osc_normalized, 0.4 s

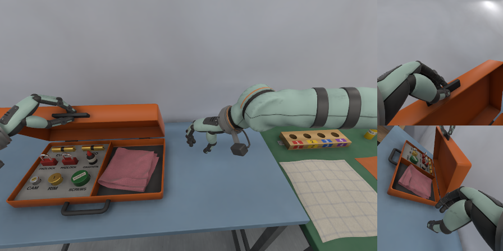R 494 -58 140, 8 11 -99, 56 82 13, 30, tips 13 18 105, 18 61 105, 3 61 105. L 519 253 240, 54 -61 -58, -62 18 -76, 3, tips 14 -30 104, 18 -47 105, 4 -44 105. Base. Camera 165 -4 491, 76 -6 -64, -6 -100 1

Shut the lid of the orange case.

[0.001, -0.002, -0.001, 0.000, 0.000, 0.000, 0.26, 0.000, 0.000, 0.000, 0.000, 0.000, 0.000, 0.000, 0.000, 0.000, -0.335, 0.006, -0.287, -0.041, -0.415, -0.058, 1.00, 0.000, 0.000, 0.000, 0.000, 0.000, 0.000, -0.001, -0.006, -0.001, 0.000, 0.000, 0.000]
